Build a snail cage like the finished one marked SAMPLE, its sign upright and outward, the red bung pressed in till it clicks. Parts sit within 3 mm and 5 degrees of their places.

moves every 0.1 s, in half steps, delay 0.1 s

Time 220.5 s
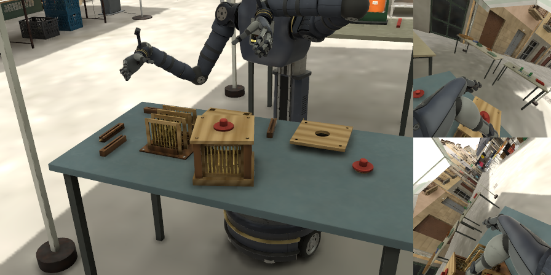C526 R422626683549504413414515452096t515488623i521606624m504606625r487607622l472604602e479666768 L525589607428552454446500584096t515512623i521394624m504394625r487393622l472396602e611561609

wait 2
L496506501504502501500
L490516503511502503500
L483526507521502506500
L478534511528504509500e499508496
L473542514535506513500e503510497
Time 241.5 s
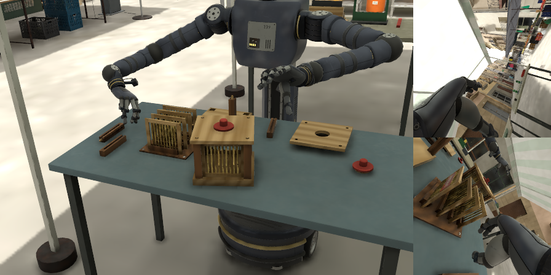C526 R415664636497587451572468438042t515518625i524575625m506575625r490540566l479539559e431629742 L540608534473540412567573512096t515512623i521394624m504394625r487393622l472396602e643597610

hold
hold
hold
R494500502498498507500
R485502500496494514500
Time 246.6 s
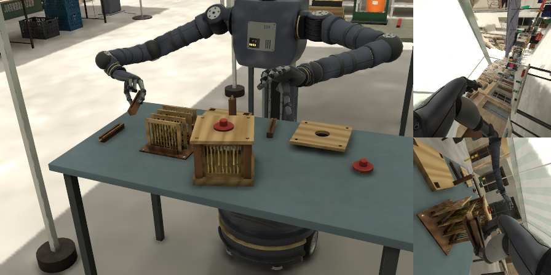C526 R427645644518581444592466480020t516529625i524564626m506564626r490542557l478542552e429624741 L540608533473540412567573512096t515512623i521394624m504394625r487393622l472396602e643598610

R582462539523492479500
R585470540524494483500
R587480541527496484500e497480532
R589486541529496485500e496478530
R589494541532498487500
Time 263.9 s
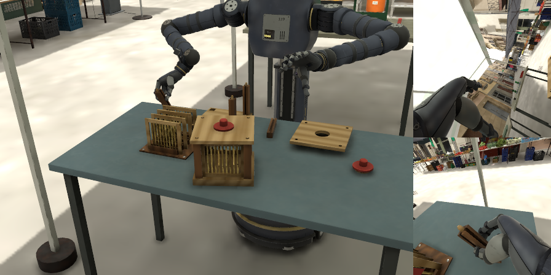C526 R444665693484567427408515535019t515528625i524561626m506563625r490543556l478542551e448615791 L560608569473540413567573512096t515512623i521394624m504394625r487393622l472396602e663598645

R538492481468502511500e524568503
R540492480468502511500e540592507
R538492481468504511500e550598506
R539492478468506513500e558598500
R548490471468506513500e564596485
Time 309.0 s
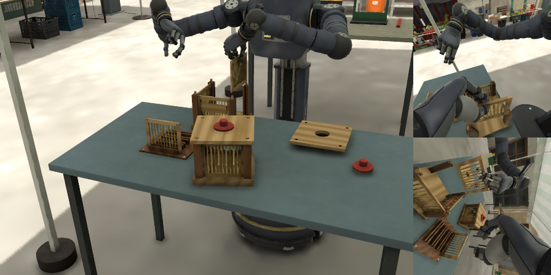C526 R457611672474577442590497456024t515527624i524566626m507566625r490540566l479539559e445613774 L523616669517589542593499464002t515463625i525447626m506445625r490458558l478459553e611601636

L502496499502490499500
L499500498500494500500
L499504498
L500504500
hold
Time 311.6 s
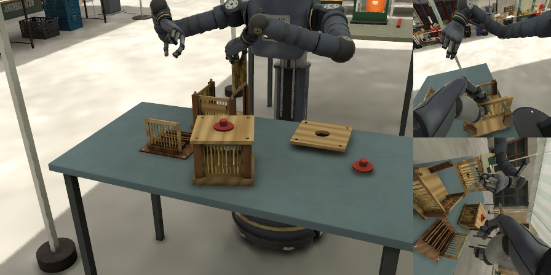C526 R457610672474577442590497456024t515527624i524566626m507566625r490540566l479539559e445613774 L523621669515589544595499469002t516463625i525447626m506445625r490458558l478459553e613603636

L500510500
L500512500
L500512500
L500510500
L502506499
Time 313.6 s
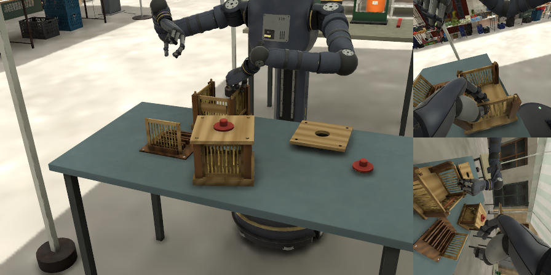C526 R457611672474577442590497456024t515527624i524566626m507566625r490540566l479539559e445613775 L523652669513590542595500470002t515463625i525447626m506445625r490458558l478459553e617618639

L500522500498500501500
L501512502
L501504502
hold
hold
R500510485500508500500 Lt500496499i499502500m500501500
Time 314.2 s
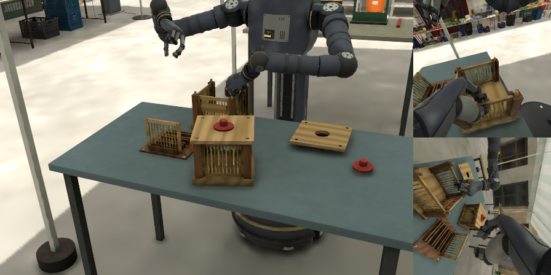C526 R457610672474577442590497456024t515527624i524566626m507566625r490540566l479539559e445613775 L523655669513590541595500470002t515463625i525447626m506445625r490458558l478459553e617620639

R499520469501518502500 L500498500t501500500i500500501m500500501
R500528450499526502500 Lt500502500i500499500m500499500
R501534437497532503500 Lt500503500i500498499m500497499
R500538435499534502500 Lt500503499i501493500m500496499
R501536437498534501500 L502496499t500506499i502486499m500492500r500500502l500500501
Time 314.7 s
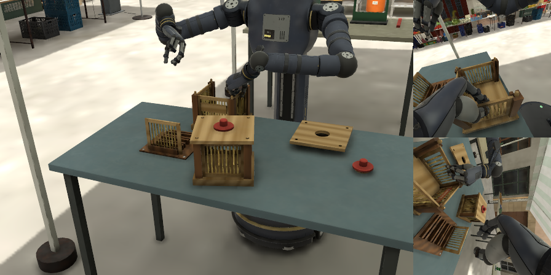C526 R456618660461576449578498437024t515527624i524566626m507566625r490540566l479539559e447616765 L522655669513590541595500470006t515467625i524448626m506443625r490458558l478459553e617620639

R499534440498536501500 L503480495t500507500i499490498m500492501r500502503l500500503
R498530442498536501500 L505462488501496502500t500505500i499491499r500503504l500502505
R498528444500536500500 L518448468502490508500i499496500r500502504
R499528446500536500500 L537440448502484514500m501499500r500500502l501501503
R501524448499536498500 L552446435503480518500r500500502
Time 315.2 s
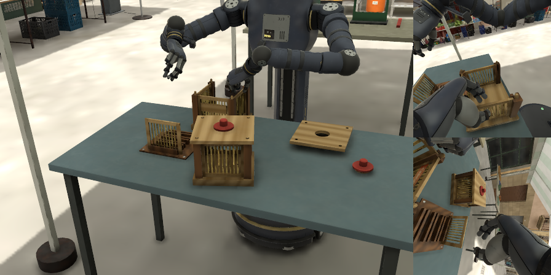C526 R455626644446576464553497415024t515527624i524566626m507566625r490540566l479539559e452621749 L525646664507590542597504475024t515473624i524434625m506434625r490461563l478461558e625616638

R500522450499534498500 L558458429502476520500r500500502l501500501e595490506
R499520452500534500500 L561464430502474520500l500500501e600490513
R500518456502536499500 L561462432502474520500r500499501
R501516460501536498500 L560458435498476521500r500499501
R501514460499536498500 L561454438497476520500
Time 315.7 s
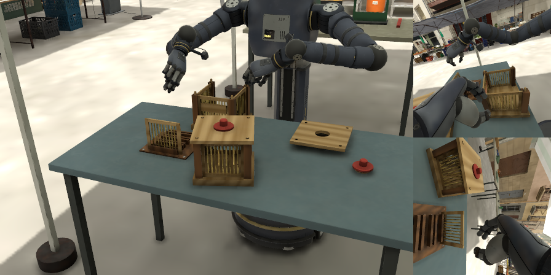C526 R455632632439578485521497402024t515527624i524566626m507566625r490540566l479539559e460623732 L540634645480589541597523498025t515473624i524434625m507434625r490460565l478461559e651614642

R503514462501534498500 L562452440495474518500
R504512463501534498500 L559450439494474514500
R502510464501534498500 L557452438492474509500
R500512465501534498500 L554456434491474505500e548464521
R498516465501536498500 L551460433490474501500e541464519
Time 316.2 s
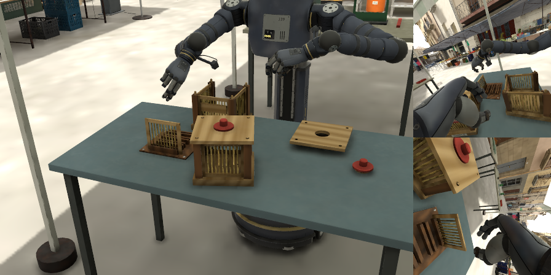C526 R455636622440580506488498401024t515527624i524566626m507566625r490540566l479539559e472620716 L556620627459587527591537520025t515473624i524434625m507434625r490460566l478461559e669607650

R498520465501534498500 L551462431489472497500e530474516
R497526470499530498500 L544468437490474493500e520480511
R494530479499524498500 L537476448491478492500
R491534490500514500500 L524482462494484493500
R489530497500506500500 L516486475494490495500
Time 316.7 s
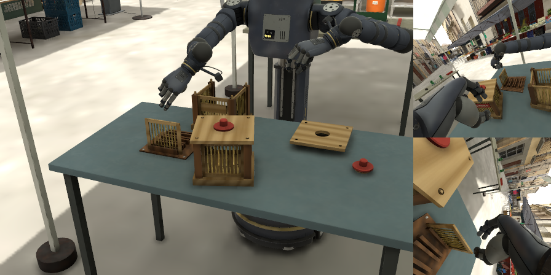C526 R455643615446581523460500408024t515527624i524566626m507566625r490540566l479539559e484616705 L569612609458590509586536537025t515473624i524434625m507434625r490460566l478461559e674602652

R492520502 L509492487497494497500
hold
hold
hold
R498510499
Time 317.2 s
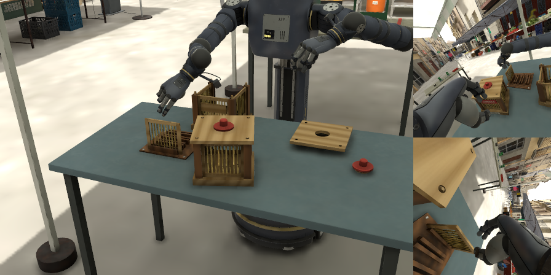C526 R453646615446581524459500409024t515527624i524566626m507566625r490540566l479539559e485617705 L570610606460591506585535540025t515473624i524434625m507434625r490460566l478461559e674601652

R494522500
R490534501
R486542502t500504500i500494500m500496500
R488540503t500505500m500495500
R491530505t500505500i500493499m500495500
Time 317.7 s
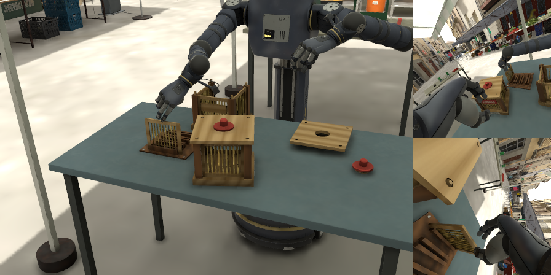C526 R451654615446581524459500409019t515529624i524563626m507564625r490540566l479539559e485620706 L570610606460591506585535540025t515473624i524434625m507434625r490460566l478461559e674601652

R493522504t500505500i500493499m500495500
R495516504t500504500i500494500m500495500
Rt500505500i500495500m500495500
Rt500505500i500495500m500495500
R500500500t500503500m500495500
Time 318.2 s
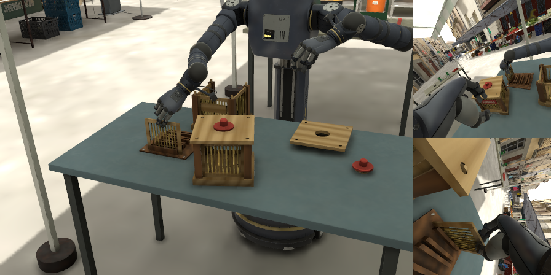C526 R450659616446581524459500409004t515536625i524555626m507556625r490540566l479539559e485622707 L570610607460591506585535540025t515473624i524434625m507434625r490460566l478461559e674601652

Ri499498499m500499499
R500500500500502500500t501507497i499497498m499498498r500500499l500500499
Rt501509497r500500497l500500497
Ri499496499m500497499
Rr500500497l501500497
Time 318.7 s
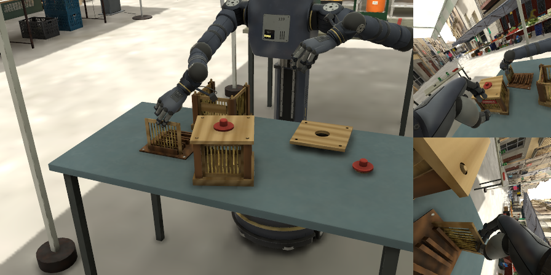C526 R450659616447581525458500409002t515538624i524554625m506555625r490540564l479539557e485621706 L570611606460591506585535540025t515473624i524434625m507434625r490460566l478461559e674601652

Rr500500497
Rl500501498
R500496500r500501497l500501498
R500478500
R501454502
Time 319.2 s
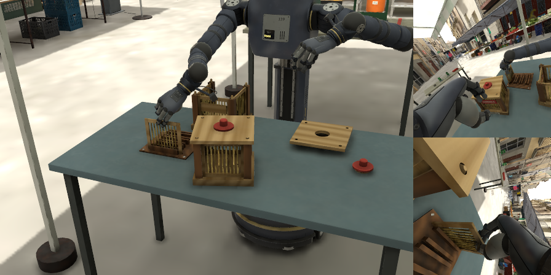C526 R450658616447581525458500409002t515537624i524553626m507555625r491540560l479540554e485621706 L570611606460591506585535540025t515473624i524434625m507434625r490460566l478461559e674601652

R504428507498498501500r499501499l500501499e476476505
R510410514499498502500
R520408527499496504500
R533418542498494507500
R543430556498494509500
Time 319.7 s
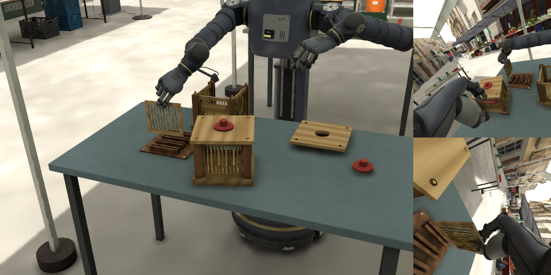C526 R453637620444580522461498408002t515537624i524553626m507555625r490541559l479541553e477617710 L570611606460591506585535540025t515473624i524434625m507434625r490460566l478461559e674601652

R552442564496492509500
R558454571496490509500
R559462574497492511500e472510531
R562466576497494511500
R561470572498494509500
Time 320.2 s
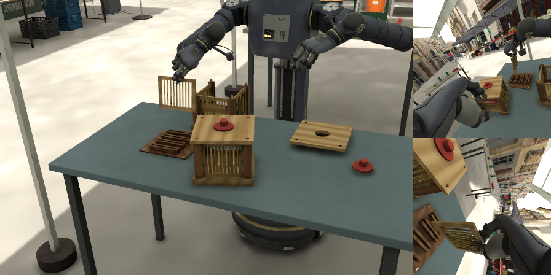C526 R468622638434574513470490405002t515537624i524553626m507555625r490541559l478541553e469620719 L570611607460591507585535540025t515473624i524434625m507434625r490460566l478461559e674601652

R547478555499496504500
R531488537
R528488523499500502500e484468503
R528488523e453400511
R521490529e456388513
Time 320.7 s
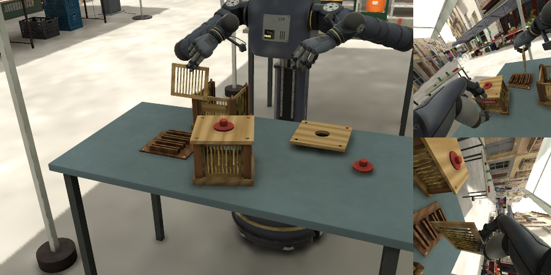C526 R479617650430571509474486404002t515538624i524553626m507555625r490541559l478541553e464611721 L570610606460591506585535540025t515473624i524434625m507434625r490460566l478461559e674601652

R528490540500502500500e468388513
R543486548498502501500e486368508 Le500498500
R550482556e502360506
R556482565499504498500e523362502
R564484571499508496500e537364500
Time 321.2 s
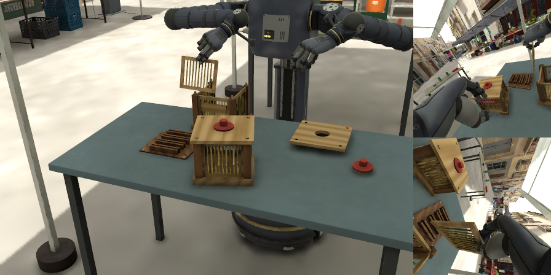C526 R489614663430570509473485405002t515538624i524553626m507555625r490541559l478541553e462576723 L570610606460591506585535540025t515473624i524434625m507434625r490460566l478461559e674601652

R565484575502510493500e549382498
R564486577505510490500e550404500
R562490578506510486500e545418506
R560494576509510481500e543426512
R551502567511510480500e540436517
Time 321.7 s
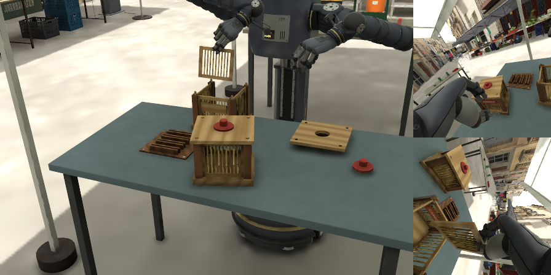C526 R506611685437575517463490408002t515538624i524553626m507555625r490541559l478541553e474549725 L570610606460591506585535540025t515473624i524434625m507434625r490460566l478461559e674601652

R543512554510508483500e537448514
R528524533505506488500e531464506
R514528513e527478500
R505522503501500498500e519484501
R500512500e513486502
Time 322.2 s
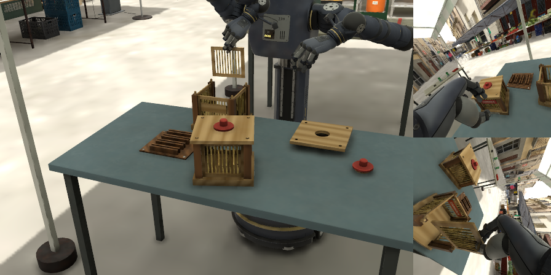C526 R514616695446580524457498410002t515538624i524553626m507555625r490541559l478541553e482540727 L570611607460591506585535540025t515473624i524434625m507434625r490460566l478461559e674601652

R500504500e512486505
Re510488507
R500500500
R500500500
hold
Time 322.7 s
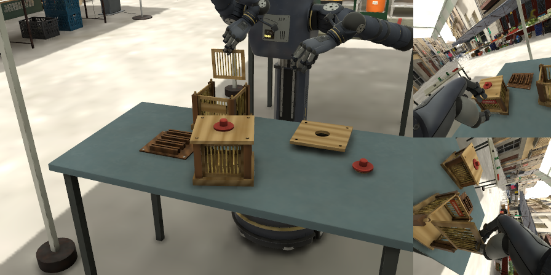C526 R514617695446581524457499410002t515538624i524553626m507555625r490541559l478541553e484537728 L570610607460591506585535540025t515473624i524434625m507434625r490460566l478461559e674601652

hold
R502508499503500503500
R502514499504500505500
R502516499502500506500
R500518500
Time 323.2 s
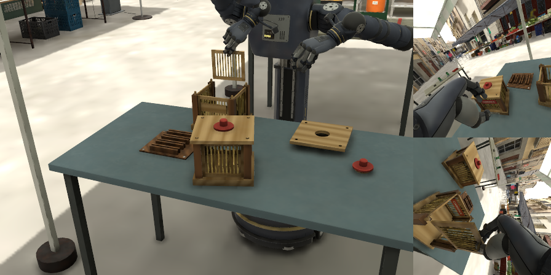C526 R514619695444579525457499410002t515538624i524553626m507555625r490541559l478541553e486538725 L570610607460591506585535540025t515473624i524434625m507434625r490460566l478461559e674601652

R500518500t500507498m499496498r500501499
R500516500
R501514502
R501512502 L500500500
hold
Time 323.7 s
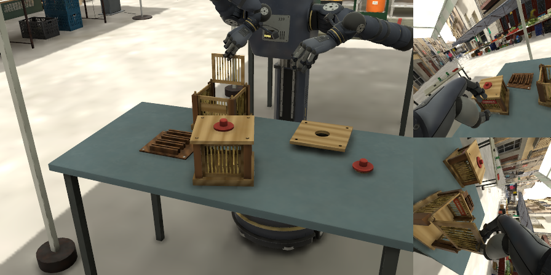C526 R514623695443578525457498410001t514537624i524553626m506555625r490542558l479541553e487540722 L570610607460591506585535540025t515473624i524434625m507434625r490460566l478461559e674601652

hold
hold
R498492501
R498480501
R501484502
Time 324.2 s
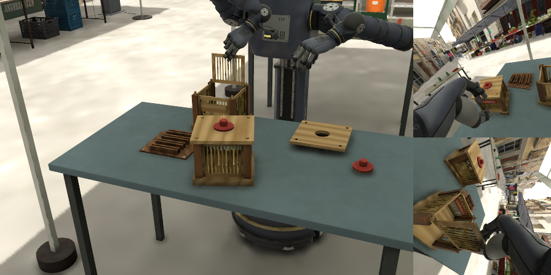C526 R514622695443578525457499410001t514538624i524553626m506555625r490542558l479541553e487539723 L570611606460591506585535540025t515473624i524434625m507434625r490460566l478461559e674601652

R501494502
hold
hold
R498500494501496502500
R497502488501494502500
